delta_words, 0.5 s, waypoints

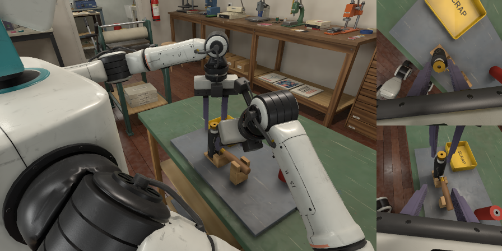R 101 378 487, -12 75 64, 98 0 19, 60. L 71 400 617, 0 100 0, 100 0 -2, 42. Base. Camera 550, -2 54 84, 100 4 0

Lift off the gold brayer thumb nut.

R right 0 L down 1 cw 66 B500500500
